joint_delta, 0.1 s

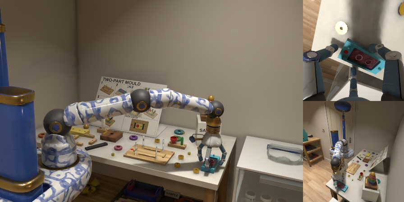R joints 62 68 11 37 -11 76 -56, 397 -552 32, -1 0 -100, 100 2 -1, 85, tips 0 -51 146, 44 25 147, -44 25 147. Torso joints 533. Base. Camera -925 -798 708, 89 36 -29, 39 -92 4

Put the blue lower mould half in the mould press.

R500505499509500485501501i501500499m499500499 B500500500
